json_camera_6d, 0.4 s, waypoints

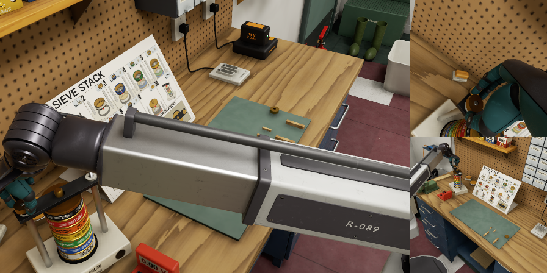R -333 122 718, 2 77 64, -84 -33 43, 28, tips 15 25 121, 23 67 122, 7 69 122, -8 29 66, -17 31 57. Base. Camera 794, 0 -77 -64
{"arm": {"position": [-0.333, 0.122, 0.718], "rotation": [-0.545, 0.545, -0.637, -0.838, -0.335, 0.431], "gripper": 0.028, "thumb": [0.015, 0.025, 0.121], "index": [0.023, 0.067, 0.122], "middle": [0.007, 0.069, 0.122], "ring": [-0.008, 0.029, 0.066], "little": [-0.017, 0.031, 0.057]}, "base": [0.000, 0.000, 0.000]}

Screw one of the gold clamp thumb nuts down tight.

{"arm": {"position": [-0.333, 0.122, 0.718], "rotation": [0.397, 0.582, -0.710, -0.918, 0.259, -0.300], "gripper": 0.030, "thumb": [0.015, 0.024, 0.122], "index": [0.023, 0.068, 0.122], "middle": [0.007, 0.069, 0.122], "ring": [-0.008, 0.029, 0.069], "little": [-0.017, 0.030, 0.061]}, "base": [0.000, 0.001, 0.000]}
